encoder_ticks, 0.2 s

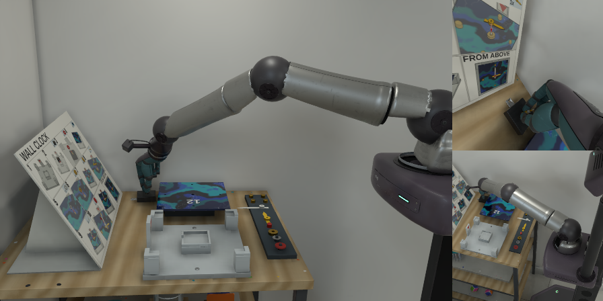R joints 18 80 -29 44 6 29 42, 692 -398 876, 0 0 -100, 47 -88 0, 0, tips 15 39 124, 16 56 125, 6 44 70, -10 40 63, -21 39 56. Torso joints 775. Base. Camera 599 789 1352, -12 -95 -28, -99 11 4
2249,2961,1715,2548,2114,2382,2526,0,15,39,124,16,56,125,6,44,70,-10,40,63,-21,39,56,775,0,0,2048

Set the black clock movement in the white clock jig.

2248,2945,1717,2557,2114,2388,2520,0,17,56,117,19,39,118,6,44,67,-9,40,60,-21,39,54,775,0,0,2048
